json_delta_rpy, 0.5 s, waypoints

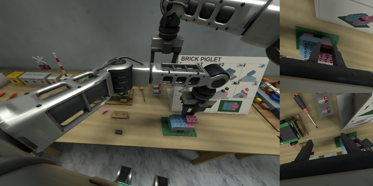R 511 0 241, 0 0 -100, 11 -99 0, 78. L 396 -154 83, 0 0 -100, 18 -98 0, 31. Base. Head 12 46. Camera 118 17 465, 67 15 -72, 21 -98 0

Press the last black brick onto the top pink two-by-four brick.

{"right": {"position": {"x": 0.0, "y": 0.0, "z": -0.1}, "grip": 0.45}, "left": {"position": {"x": -0.1, "y": 0.0, "z": -0.2}, "rotation": {"roll": 0.1, "pitch": 0.1, "yaw": 0.0}, "grip": 0.41}, "base": {"forward": 0.0, "left": 0.1, "turn_left": 0.0}}
